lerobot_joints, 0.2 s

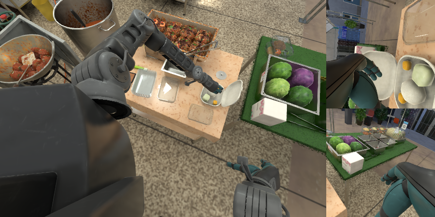R joints 51 27 -63 126 26 -95 84, 452 14 401, 4 29 -96, 100 -6 3, 96, tips 15 -12 123, 21 106 124, 4 106 125, -13 107 122. L joints 29 72 -71 88 135 6 -116, 533 472 136, 55 39 -74, -58 81 0, 75, tips 15 -2 125, 21 -92 126, 4 -92 125, -13 -92 122. Torso joints 452. Base. Camera 165 56 890, 3 36 -93, 100 -9 0
{"right_j1.pos": 50.9, "right_j2.pos": 27.2, "right_j3.pos": -62.7, "right_j4.pos": 126.3, "right_j5.pos": 26.4, "right_j6.pos": -94.7, "right_j7.pos": 83.6, "right_grip.pos": 100, "right_thumb_x.pos": 14.9, "right_thumb_y.pos": -12.0, "right_thumb_z.pos": 123.1, "right_index_x.pos": 21.1, "right_index_y.pos": 105.6, "right_index_z.pos": 124.2, "right_middle_x.pos": 3.9, "right_middle_y.pos": 106.3, "right_middle_z.pos": 125.3, "right_ring_x.pos": -12.5, "right_ring_y.pos": 106.7, "right_ring_z.pos": 121.6, "left_j1.pos": 29.4, "left_j2.pos": 71.8, "left_j3.pos": -70.7, "left_j4.pos": 87.7, "left_j5.pos": 135.1, "left_j6.pos": 6.0, "left_j7.pos": -115.9, "left_grip.pos": 78, "left_thumb_x.pos": 15.2, "left_thumb_y.pos": -1.8, "left_thumb_z.pos": 124.5, "left_index_x.pos": 21.1, "left_index_y.pos": -91.6, "left_index_z.pos": 125.6, "left_middle_x.pos": 4.2, "left_middle_y.pos": -91.8, "left_middle_z.pos": 125.4, "left_ring_x.pos": -12.6, "left_ring_y.pos": -91.6, "left_ring_z.pos": 121.6, "t1.pos": 452.1, "forward.pos": 0.0, "left.pos": 0.0, "turn_left.pos": 0.0}

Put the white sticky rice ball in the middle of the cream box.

{"right_j1.pos": 51.0, "right_j2.pos": 27.2, "right_j3.pos": -62.7, "right_j4.pos": 126.3, "right_j5.pos": 26.4, "right_j6.pos": -94.8, "right_j7.pos": 83.5, "right_grip.pos": 100, "right_thumb_x.pos": 14.9, "right_thumb_y.pos": -12.0, "right_thumb_z.pos": 123.1, "right_index_x.pos": 21.1, "right_index_y.pos": 105.6, "right_index_z.pos": 124.3, "right_middle_x.pos": 3.9, "right_middle_y.pos": 106.3, "right_middle_z.pos": 125.3, "right_ring_x.pos": -12.6, "right_ring_y.pos": 106.7, "right_ring_z.pos": 121.6, "left_j1.pos": 25.7, "left_j2.pos": 79.4, "left_j3.pos": -69.3, "left_j4.pos": 99.0, "left_j5.pos": 142.1, "left_j6.pos": 10.1, "left_j7.pos": -121.4, "left_grip.pos": 78, "left_thumb_x.pos": 15.1, "left_thumb_y.pos": -1.9, "left_thumb_z.pos": 124.5, "left_index_x.pos": 21.0, "left_index_y.pos": -91.8, "left_index_z.pos": 125.5, "left_middle_x.pos": 4.2, "left_middle_y.pos": -92.1, "left_middle_z.pos": 125.4, "left_ring_x.pos": -12.6, "left_ring_y.pos": -91.8, "left_ring_z.pos": 121.6, "t1.pos": 452.1, "forward.pos": 0.0, "left.pos": 0.1, "turn_left.pos": 0.0}
